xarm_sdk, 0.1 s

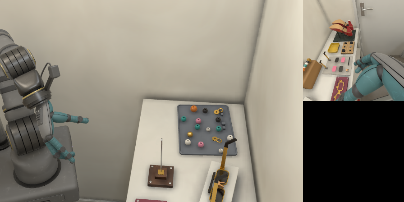R 201 -232 1183, 77 -16 -62, -47 -79 -40, 78, tips 13 -10 103, 16 89 104, 3 72 103. Base. Camera 206 -876 1824, 20 74 -65, 97 -26 0
arm.set_servo_cartesian([200.8, -232.4, 1182.9, -147.2, -43.0, -54.9])
arm.set_gripper_position(827)
arm.move_thumb(12.6, -10.3, 103.3)
arm.move_index(16.1, 89.0, 104.2)
arm.move_middle(3.2, 72.4, 103.5)
base.move(0.0, 0.0, 0.0)

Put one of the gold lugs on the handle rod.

arm.set_servo_cartesian([200.9, -232.4, 1182.9, -147.2, -42.9, -54.9])
arm.set_gripper_position(643)
arm.move_index(13.8, 89.0, 104.3)
arm.move_middle(5.2, 36.4, 66.4)
